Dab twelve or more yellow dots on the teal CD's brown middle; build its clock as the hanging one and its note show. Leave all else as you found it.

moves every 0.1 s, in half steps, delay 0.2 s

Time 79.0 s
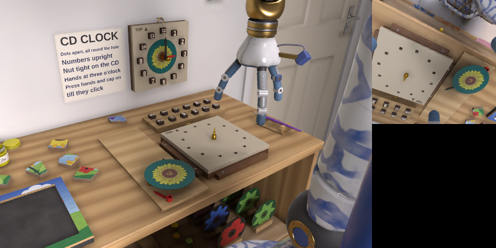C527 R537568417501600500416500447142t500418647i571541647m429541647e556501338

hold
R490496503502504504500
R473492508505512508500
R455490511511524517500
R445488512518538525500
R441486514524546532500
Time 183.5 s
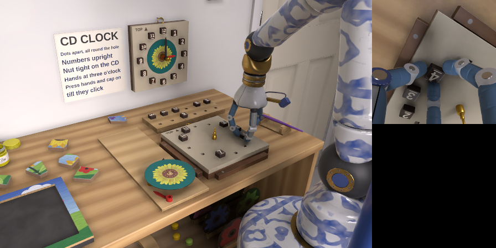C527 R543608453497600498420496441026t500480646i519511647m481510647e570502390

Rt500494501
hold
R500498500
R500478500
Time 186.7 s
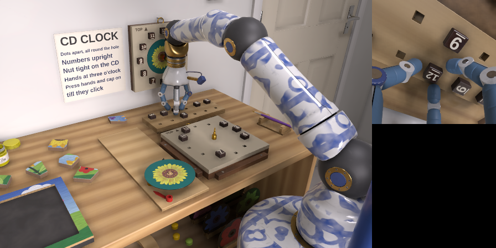C527 R492611501500600500419500441035t500474647i522513646m478512647e531537430

Rt500506500i496498500
Rt500506500i496497500m505497500
Ri496497500m504498500
Ri496497500
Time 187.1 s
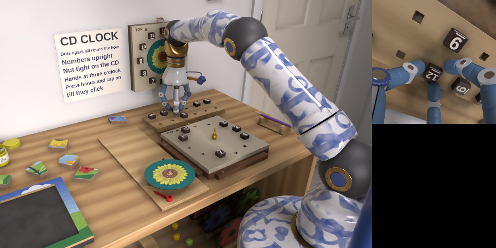C527 R492611501500600500419500441026t500479647i519511647m482510647e531537430

Rt500503498i497498498m504498498
Rt500505497i495497497m506497496
Ri495498497
Rm505497497
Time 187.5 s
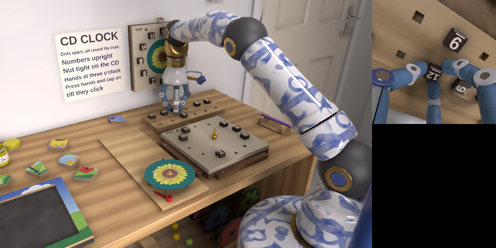C527 R492611501500600500419500441021t500482647i517510647m484509647e531537430

R500500500
Rt500503499m505498498
R500496500
R500482500
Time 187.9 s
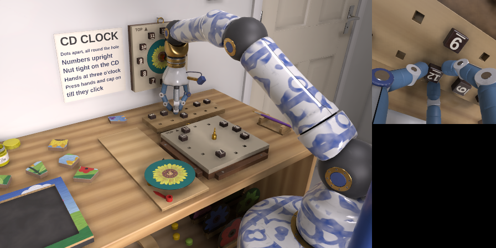C527 R492612501500600500419500441020t500483646i517510646m485508646e531538430

R502462498
R511442483
R523432462
R535444430
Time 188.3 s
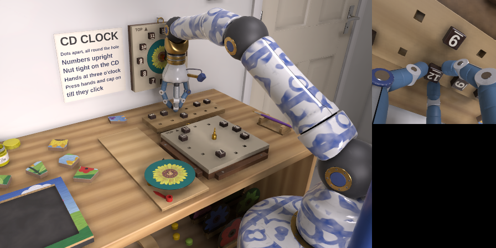C527 R492608501500600500419500441020t500483646i517510646m485508646e532537430

R545466407
R549482397
R547490401
R540498413
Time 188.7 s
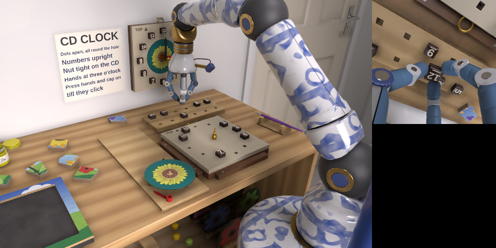C527 R499597488499600501419500441020t500483646i517510646m485508646e538522417

R531508430
R519520459
R507528484
R502522500
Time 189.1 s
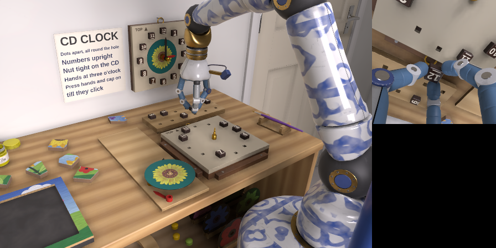C527 R507597470499600501419500441020t500483646i517510646m485508646e549510403

hold
hold
Ri494497498m505499499
hold
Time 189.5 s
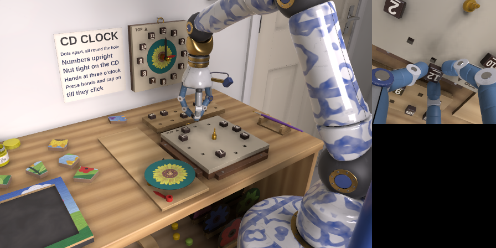C527 R508601468500600500419500441020t500483646i517510646m485508646e549510403

R500502500498502500500
R500506500498504502500
R500510500i494498497m506498497
R500508500500504502500i494499497
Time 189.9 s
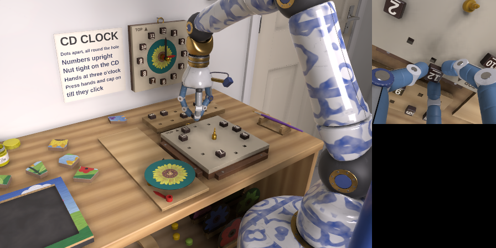C527 R508601468500600500419500442019t500484646i517509646m484509647e548510403

R500508502498504500500t500501500m507498497
R502508502498504500500i494500498m506499498
R502510502498504502500
R500510500500504502500
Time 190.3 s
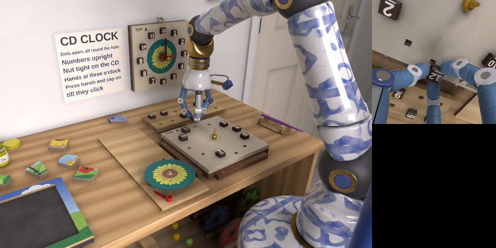C527 R508603469499600499417498444018t500485646i517508646m485508646e548511404

R500510500m507499497
R500510500500502500500i493499497
R500510500
R500510500i494500498m506499498
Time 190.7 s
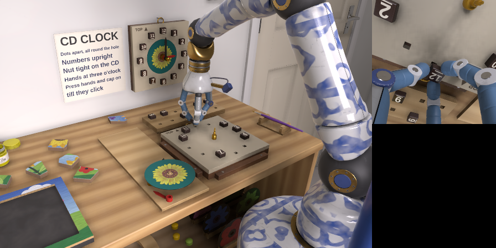C527 R508605469498600498416497446018t500485646i516509646m484508646e548511405

R500510500e492504497
R500512500e490504499
R500512498i494499498
R502510500m507500498
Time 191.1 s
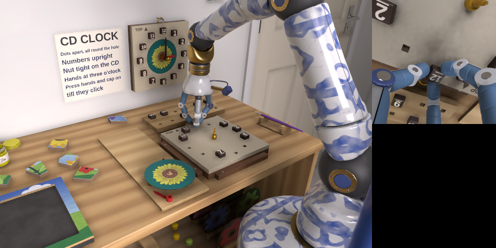C527 R508607469498600498415497447018t500485646i516509646m484508646e547512405

R500498500t500499500
Rt500499500i494500498
Rm507499497
Rt500503499i496498498m506497497
